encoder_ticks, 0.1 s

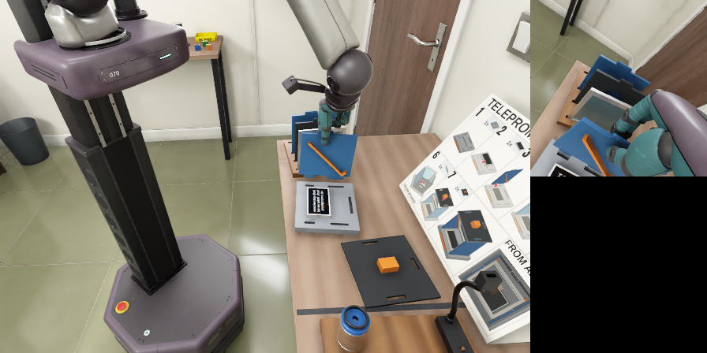R joints -27 64 -6 83 -127 -57 42, 448 283 170, -3 -1 -100, -55 84 0, 0, tips 15 38 124, 22 53 125, 9 53 124, -9 40 61, -20 38 55. Torso joints 878. Base. Camera 767 -311 592, -51 59 -63, 78 63 -4
1738,2774,1977,2991,605,1402,2523,0,15,38,124,22,53,125,9,53,124,-9,40,61,-20,38,55,878,0,0,2048

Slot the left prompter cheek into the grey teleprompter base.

1741,2793,1981,2986,613,1418,2511,0,19,69,108,20,37,117,5,40,117,-10,40,61,-20,39,54,878,0,0,2048
